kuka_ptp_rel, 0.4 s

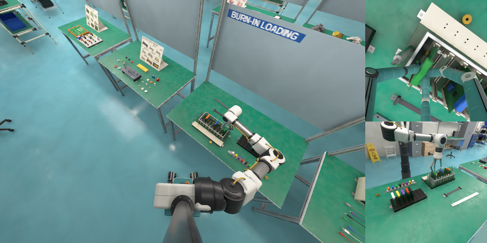R joints 53 58 -64 101 69 -89 -14, 545 -378 139, 0 -4 -100, 59 80 -3, 6, tips 0 -18 199, 2 3 198, -6 3 197. Torso joints 491. Base. Camera 35 -3 1198, 48 2 -88, 3 -100 0

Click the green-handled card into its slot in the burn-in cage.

PTP_REL {A1 0.06, A2 0.02, A3 0.05, A4 -0.12, A5 0.10, A6 -0.03, A7 -0.15}
GRIP(9.9)
SET_thumb({thumb_x 0.0, thumb_y -6.4, thumb_z 2.4})
SET_index({index_x 0.8, index_y 7.6, index_z 2.7})
SET_middle({middle_x -1.1, middle_y 4.1, middle_z 1.1})
